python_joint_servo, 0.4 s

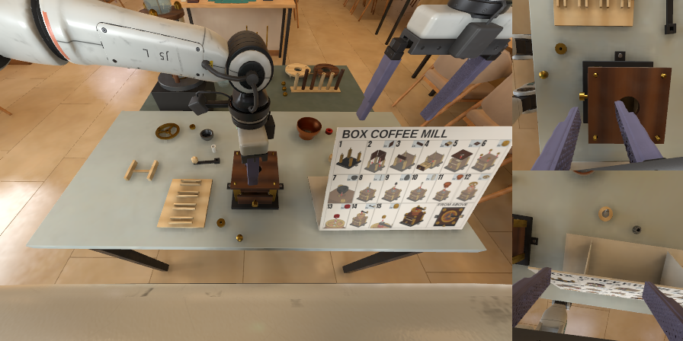R joints 119 53 -102 95 -71 100 -138, 461 -293 302, 0 0 -100, 0 -100 0, 128. L joints 108 14 -107 99 -75 76 0, 409 11 164, 1 1 -100, 99 14 1, 48. Torso joints 400. Base. Head 0 54. Camera 143 -1 539, 58 0 -81, 0 -100 0
right.servo_j([2.082, 0.920, -1.773, 1.651, -1.245, 1.750, -2.414])
right.gripper.move(0.128)
left.servo_j([1.880, 0.239, -1.860, 1.732, -1.309, 1.325, -0.008])
left.gripper.move(0.048)
torso.move(0.400)
base.move(0.000, 0.000, 0.000)
head.move(-0.002, 0.949)

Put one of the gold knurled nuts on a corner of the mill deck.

right.servo_j([2.082, 0.930, -1.773, 1.648, -1.252, 1.758, -2.428])
left.servo_j([1.982, 0.362, -1.910, 1.920, -1.255, 1.280, 0.587])
left.gripper.move(0.042)
